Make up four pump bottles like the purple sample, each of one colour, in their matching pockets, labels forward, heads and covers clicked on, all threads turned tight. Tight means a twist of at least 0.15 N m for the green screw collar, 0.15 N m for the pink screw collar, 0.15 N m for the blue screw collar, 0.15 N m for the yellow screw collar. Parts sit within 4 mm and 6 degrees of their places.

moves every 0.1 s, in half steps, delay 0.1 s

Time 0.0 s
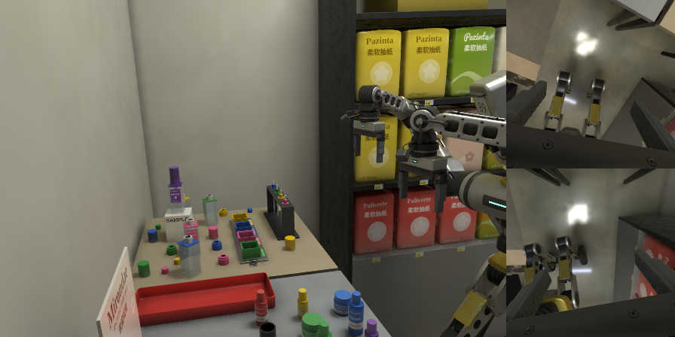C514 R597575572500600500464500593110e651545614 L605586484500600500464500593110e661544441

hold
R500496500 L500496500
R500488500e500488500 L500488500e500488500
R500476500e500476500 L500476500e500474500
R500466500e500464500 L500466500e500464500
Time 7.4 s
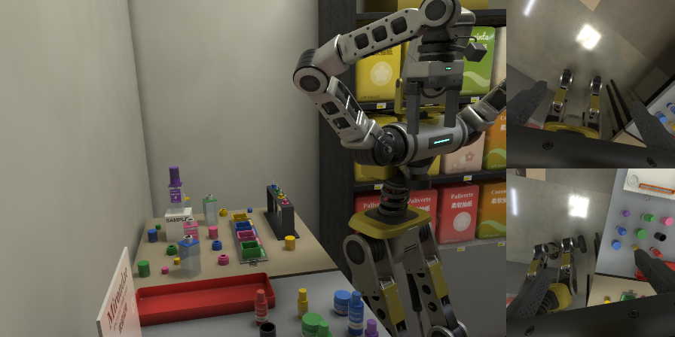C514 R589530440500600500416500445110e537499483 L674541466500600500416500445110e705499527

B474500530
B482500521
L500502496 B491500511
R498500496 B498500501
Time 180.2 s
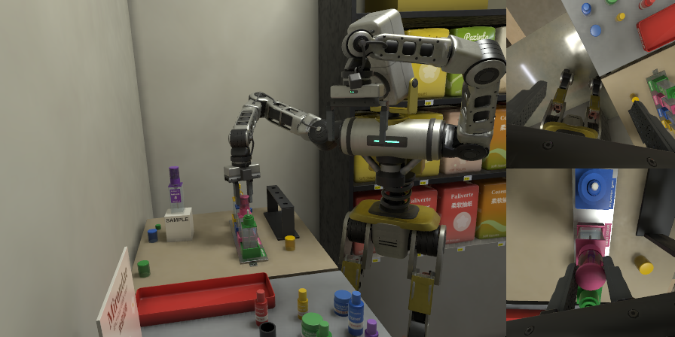C514 R489604554500600499591500541033e505529622 L560541474500600500414500551110e631499475

R499516503
R498522501
R498524501
hold
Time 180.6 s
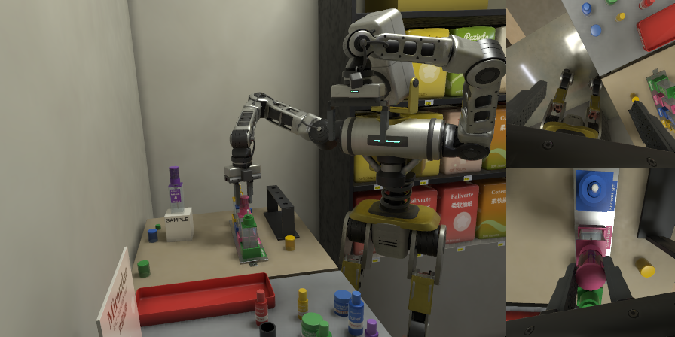C514 R488605554499600500591501541033e505529621 L561541475500600500414500551110e631499475

R498514501
R500506500
hold
R500504500
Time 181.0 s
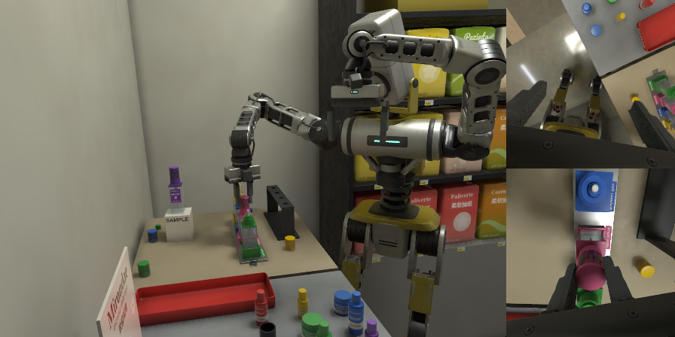C514 R488605554500600500591500541033e505529621 L561541474500600500414500551110e631499475

hold
hold
R500502500500500500514
R500496500
R498470501
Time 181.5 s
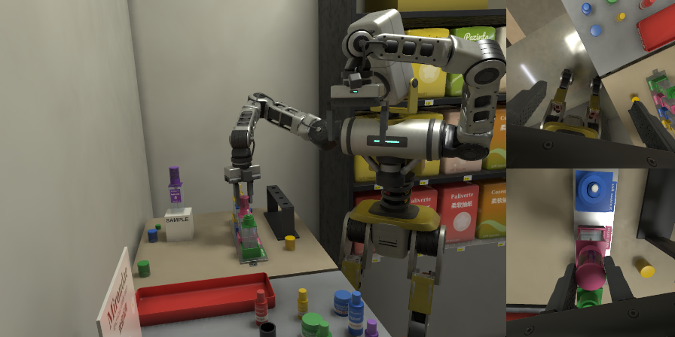C514 R489605554500600500591500541047e505529621 L560541474500600500414500551110e631499475

R494442505
R482424521
R466420538
R452440559
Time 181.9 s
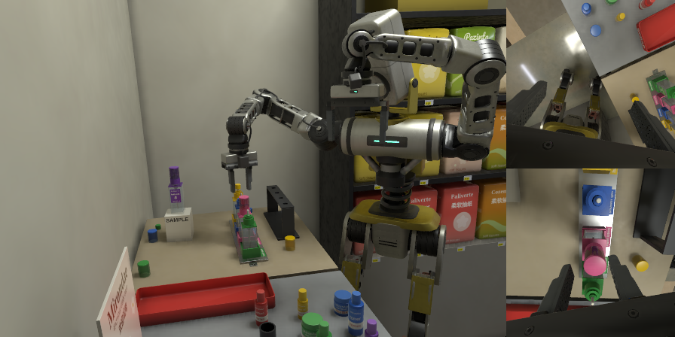C514 R485591557500600500591500541047e509525624 L560541474500600500414500551110e631499475

R443466577
R442492588
R449510592
R459526595
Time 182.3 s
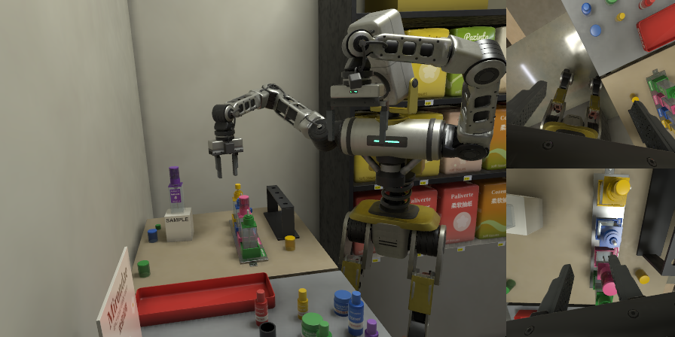C514 R473585575500600500591500541047e517521630 L560541474500600500414500551110e631499475

R471536596
R482546595
R491554592
R505560588
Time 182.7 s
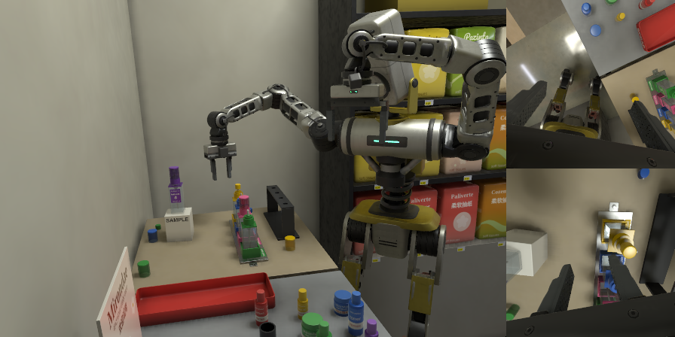C514 R468594596500600500591500541047e524522635 L560541474500600500414500551110e631499475

R516562584
R525564579
R534568575
R545570569
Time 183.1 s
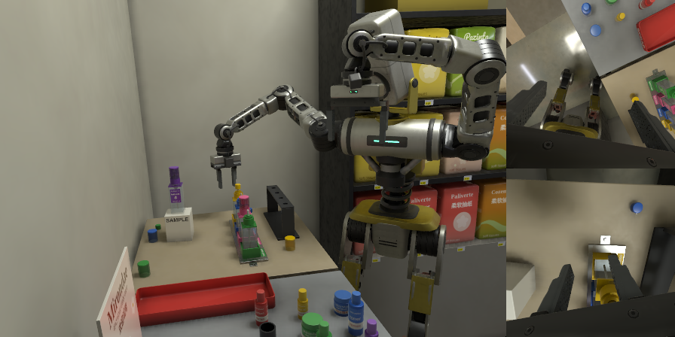C514 R472609614500600500591500541047e531524640 L560541474500600500414500551110e631499475

R553568563e535514520
R556568556e535516520
R560570550
R555566537
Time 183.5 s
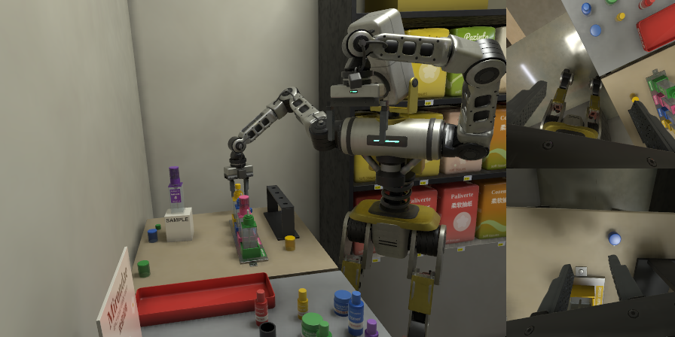C514 R483624628500600500591500541047e539527644 L560541475500600500414500551110e631499475

R543556527
R525532514e497500499
R509510504
hold
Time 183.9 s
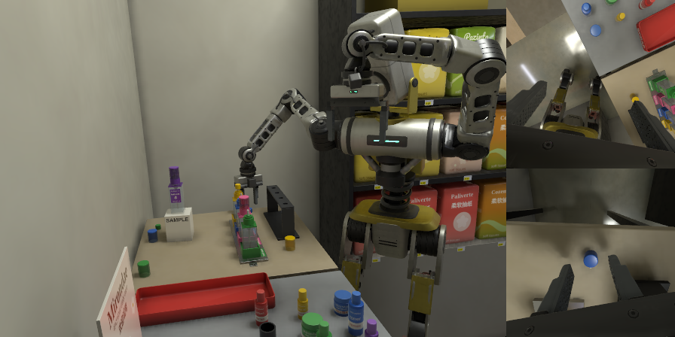C514 R491634633500600500591500541047e541528645 L560541475500600500414500551110e631499475

hold
R497514499
R497526499
R497524499500502500500
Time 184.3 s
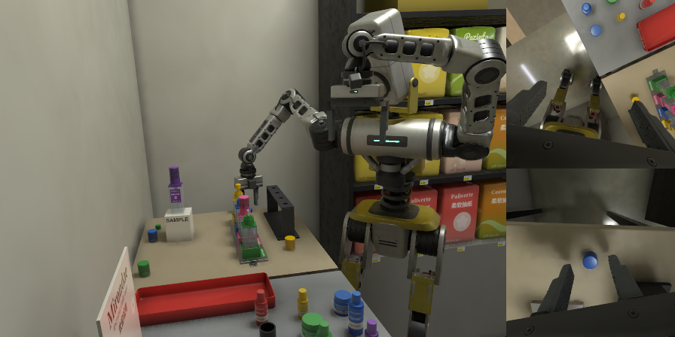C514 R491636633500600500591500541047e540529645 L560541474500600500414500551110e631499475

R500516500
R500508500
hold
hold
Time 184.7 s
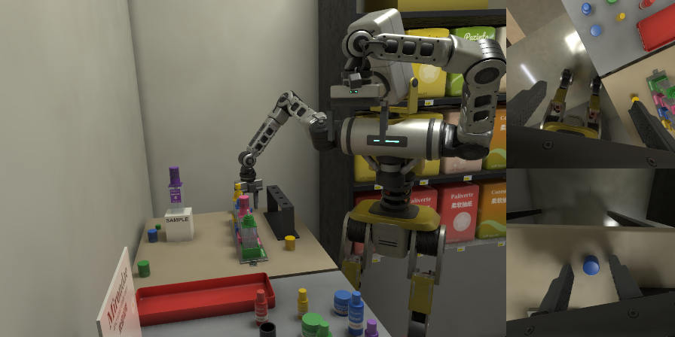C514 R491639633500600500592500540047e537531645 L560541474500600500414500551110e631499475

hold
R500500500500500500462
R500498500
hold
hold
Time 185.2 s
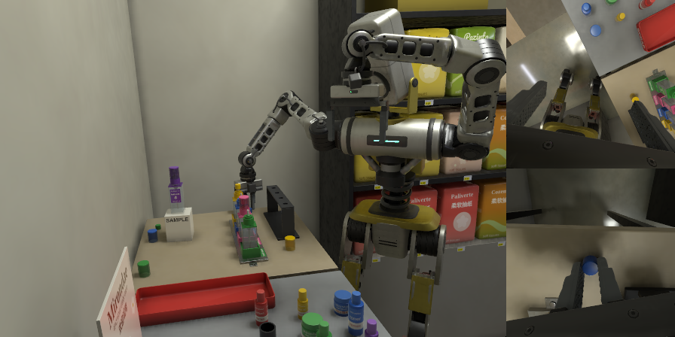C514 R491639633500600500592500540019e537530645 L560541474500600500414500551110e631499475

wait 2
R496488497
R490468494
R476448481500486500500
R457434461500462500500
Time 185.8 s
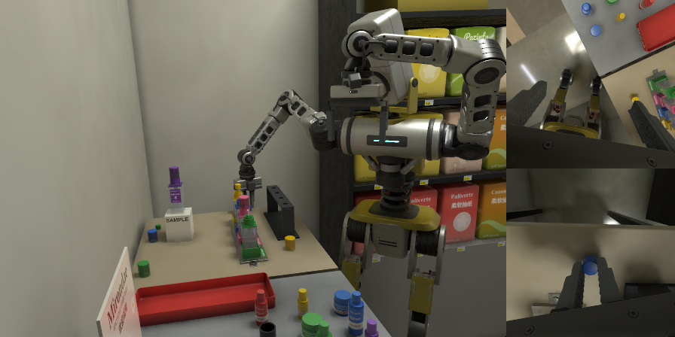C514 R490636632500600500592500540018e538529645 L560541474500600500414500551110e631499475

R447428446500444500500
R445428438500434500500e481502494
R450430434500432500500
R454430429500434500500
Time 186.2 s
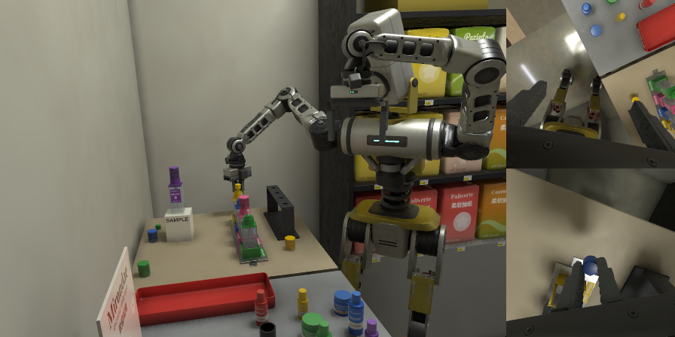C514 R479620621500600500570500572018e536526643 L560541474500600500414500551110e631499475

R462432423500434500500
R473434417499434498500
R489438413499434498500
R505444410500434500500
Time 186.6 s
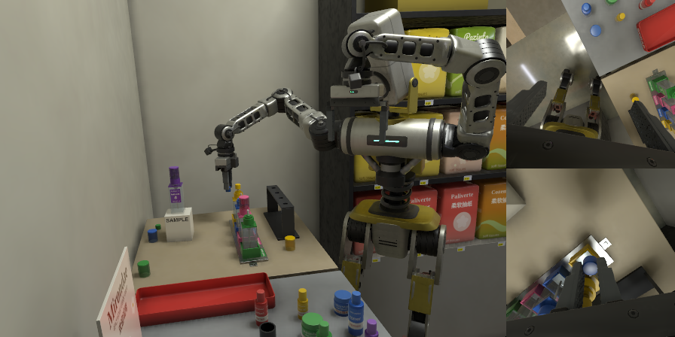C514 R471605604500600500525500597018e529527640 L560541474500600500414500551110e631499475

R525454408498434501500e475512491
R546466411498434501500e478518493
R555486424500446500500e484512495
R555510445499468498500
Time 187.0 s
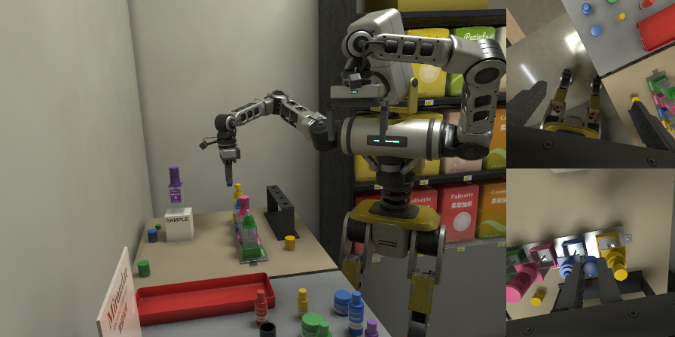C514 R476594584500600500474500597018e524529638 L560541474500600500414500551110e631499475

R542518467499488498500
R519512488
R504504498
hold
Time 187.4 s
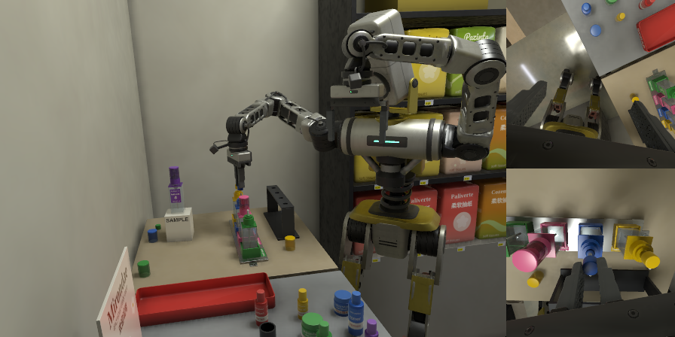C514 R485596576500600500460500592018e522529637 L560541474500600500414500551110e631499475

hold
R500508500
R500516500
R500516500
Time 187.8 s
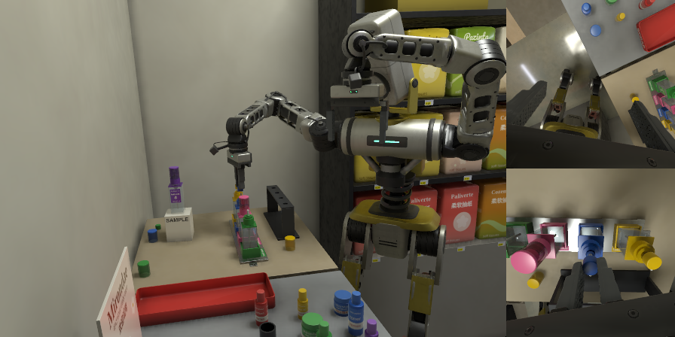C514 R485597576500600500460500592018e522529637 L560541474500600500414500551110e631499475

R500514500
R502518499
R502524499
R502536499
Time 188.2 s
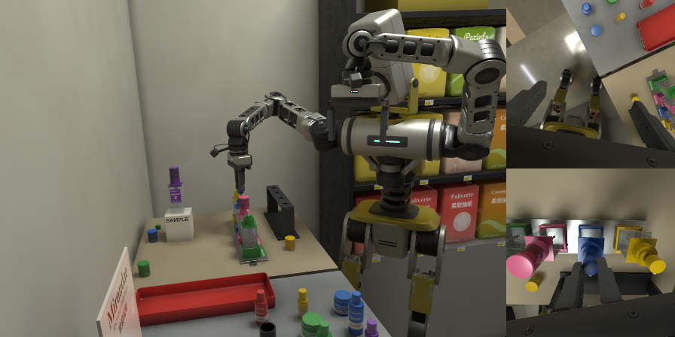C514 R485599576499600500461500592018e521530637 L561541474500600500414500551110e631499475

R503542501
R503536501
R503534501
R503524501
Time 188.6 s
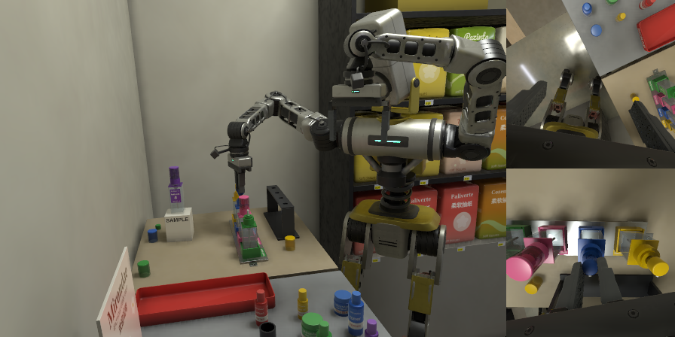C514 R485601576498600499461500592019e521530636 L561541474500600500414500551110e631499475

R503514501
R503510501
hold
hold
hold
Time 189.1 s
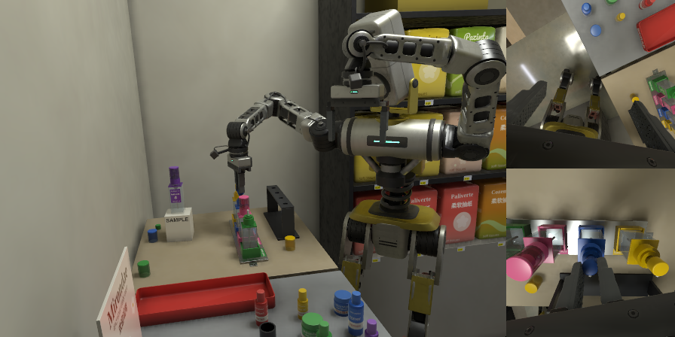C514 R485601576499600500460500592019e521530636 L561541474500600500414500551110e631499475

R503520501
R503530501
R503536501
R501540502
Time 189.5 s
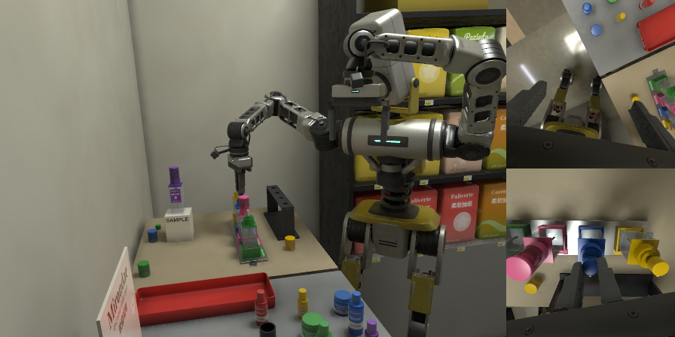C514 R485601576499600500461500592019e521529636 L561541474500600500414500551110e631499475

R500534500
R500532500
R500518500
R500506500
